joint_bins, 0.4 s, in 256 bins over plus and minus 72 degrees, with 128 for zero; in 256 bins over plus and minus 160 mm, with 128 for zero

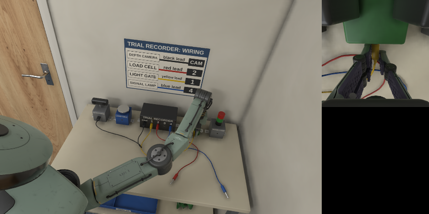R joints 38 100 -83 43 92 -103 -20, 873 -193 52, -1 0 -100, 44 -90 0, 12. Torso joints 571. Base. Camera 77 -431 933, 65 37 -66, 54 -84 7

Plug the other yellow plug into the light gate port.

125 128 128 123 127 128 126 0 128 128 128 128
